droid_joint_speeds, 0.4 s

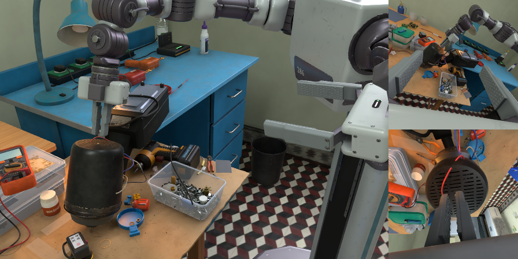R joints 98 11 -94 60 -71 9 79, 668 -18 229, 22 28 -94, -89 46 -7, 11. L joints -25 56 73 135 -58 37 -80, 362 313 426, 62 -77 -13, -75 -63 20, 104. Torso joints 770. Camera 601 714 639, -20 -85 -49, -97 23 -1

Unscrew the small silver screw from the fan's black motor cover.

[-0.02, 0.01, 0.01, 0.03, 0.02, -0.04, 2.04, 0.89, 0.00, -0.01, 0.00, 0.00, 0.00, 0.00, -0.01, 0.00, 0.003]
